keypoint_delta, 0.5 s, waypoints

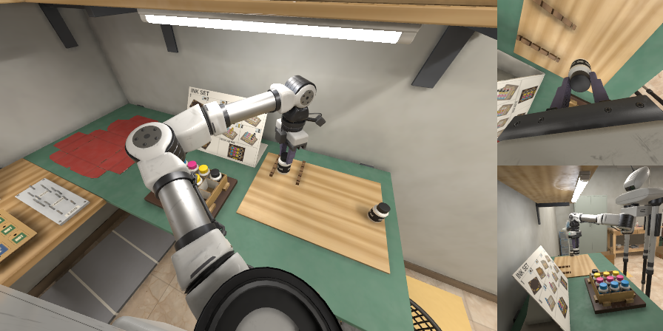R 129 417 450, 0 100 0, 37 0 -93, 35. Base. Head 14 46. Camera 622, 0 72 70, 100 0 0

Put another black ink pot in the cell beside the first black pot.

R310501482501500494498499503 B500500500
